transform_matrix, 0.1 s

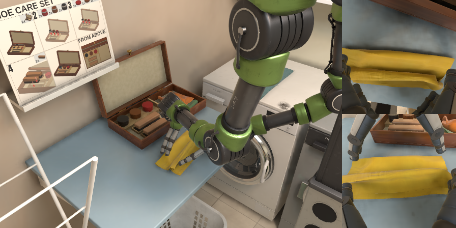R 428 -9 910, 82 11 -56, 16 -99 5, 126, tips 0 -102 127, 12 102 129, -12 102 129. L 493 0 915, 4 2 -100, 16 -99 -1, 126, tips 0 103 127, 12 -101 129, -12 -101 129. Base. Camera -179 808 1815, 53 -61 -59, -75 -66 -1
right matrix: 0.546 0.164 0.821 0.428 0.132 -0.985 0.109 -0.009 0.827 0.049 -0.560 0.910; gripper: 0.126; thumb: 0.000 -0.102 0.127; index: 0.012 0.102 0.129; middle: -0.012 0.102 0.129
left matrix: 0.987 0.158 0.037 0.493 0.158 -0.987 0.021 0.000 0.040 -0.014 -0.999 0.915; gripper: 0.126; thumb: 0.000 0.103 0.127; index: 0.012 -0.101 0.129; middle: -0.012 -0.101 0.129
base: 0.000 0.000 0.000

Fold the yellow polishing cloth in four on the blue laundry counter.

right matrix: 0.547 0.164 0.821 0.430 0.132 -0.985 0.109 -0.009 0.827 0.048 -0.560 0.904; thumb: 0.000 -0.103 0.126; index: 0.012 0.103 0.128; middle: -0.012 0.101 0.129
left matrix: 0.987 0.159 0.029 0.491 0.158 -0.987 0.014 0.000 0.031 -0.009 -0.999 0.907; index: 0.012 -0.102 0.128; middle: -0.012 -0.102 0.128
